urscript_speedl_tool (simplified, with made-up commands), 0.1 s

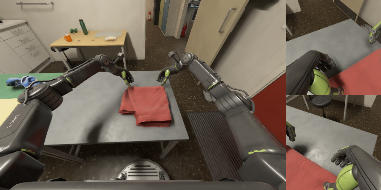R 122 434 516, -48 80 -36, -24 28 93, 54, tips 14 13 124, 21 81 126, 4 81 125, -13 82 121, -28 84 110. L -85 435 505, 49 80 -34, -20 -28 -94, 54, tips 15 -13 125, 21 -81 126, 4 -81 125, -12 -82 122, -28 -84 109. Base. Head 0 48. Camera 1328, 0 74 67, 100 0 0

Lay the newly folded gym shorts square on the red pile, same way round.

right: speedl(in_tool([0.015, -0.012, -0.050, -0.23, -0.07, -0.13]), a=5)
right: rq_move(105)
right: set_thumb([0.000, 0.000, 0.000])
right: set_index([0.000, 0.012, 0.000])
right: set_middle([0.000, 0.000, 0.000])
right: set_ring([0.000, 0.000, 0.000])
right: set_little([0.000, 0.000, 0.000])
left: speedl(in_tool([0.014, 0.011, -0.051, 0.27, -0.06, 0.16]), a=5)
left: rq_move(105)
left: set_thumb([0.000, 0.000, 0.000])
left: set_index([0.000, -0.011, 0.000])
left: set_middle([0.000, 0.000, 0.000])
left: set_ring([0.000, -0.011, 0.000])
left: set_little([0.000, 0.000, 0.000])
set_base([0.000, 0.000, 0.00])
set_head([0.00, 0.00])
